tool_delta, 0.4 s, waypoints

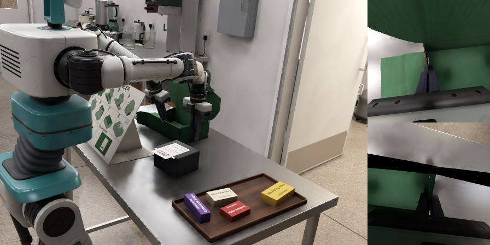R 83 558 1343, 0 100 0, 64 0 -77, 9. L -52 554 1526, 28 93 25, 66 0 -75, 2. Base. Camera 573, 2 34 94, 100 -7 0

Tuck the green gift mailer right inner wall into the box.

R501499501499499501515 L493496513500497501498 B500500500
